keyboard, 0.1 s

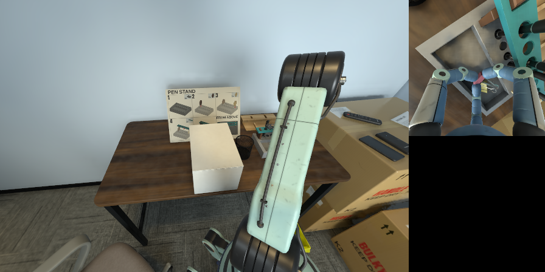R 389 585 592, -4 94 34, 80 -17 58, 16, tips 0 -7 132, 17 10 131, -19 10 132. Base. Head -58 42. Camera 1384, 0 67 74, 100 0 0

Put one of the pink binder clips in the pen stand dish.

> a2 f4 s1 x15
